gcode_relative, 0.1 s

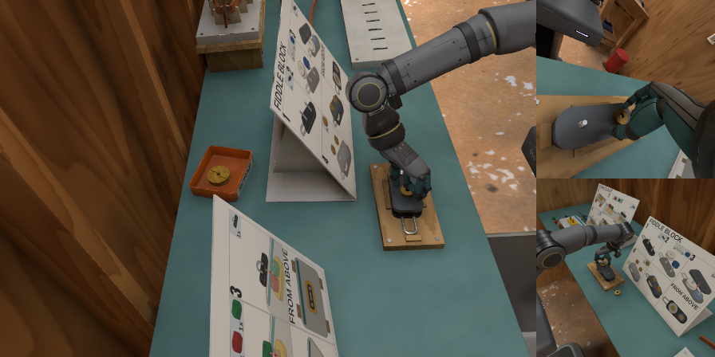R 494 109 64, 0 0 -100, -66 75 0, 24, tips 13 14 105, 13 65 105, 6 37 62. Base. Camera 677 622 724, 10 -65 -76, -99 -2 -12

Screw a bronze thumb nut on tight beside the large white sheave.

G91 G1 X0.0 Y0.0 Z0.0 A0.0 B0.0 C0.0 S17.5
